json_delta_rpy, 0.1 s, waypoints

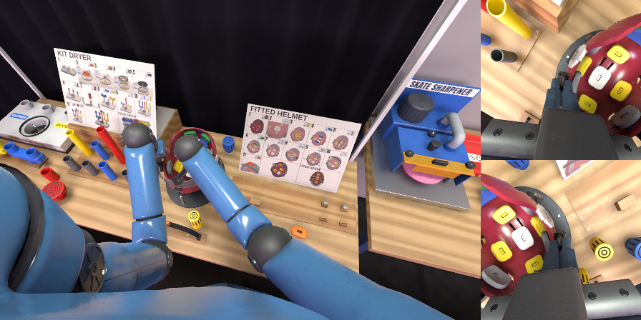R 495 227 186, 31 -6 -95, -35 -93 -6, 6. L 490 427 198, 30 19 -94, 39 -92 -6, 6. Base. Head 14 56. Camera 99 18 895, 54 14 -83, 25 -97 0

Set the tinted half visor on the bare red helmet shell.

{"right": {"position": {"x": 4.4, "y": -0.9, "z": -4.0}, "rotation": {"roll": -0.5, "pitch": 0.4, "yaw": 0.0}, "grip": 0.00}, "left": {"position": {"x": 4.4, "y": -0.9, "z": -6.0}, "rotation": {"roll": -0.4, "pitch": 0.1, "yaw": 0.1}, "grip": 0.00}, "base": {"forward": -0.3, "left": -1.1, "turn_left": 0.0}, "head": {"pan": -1.0, "tilt": 0.3}}
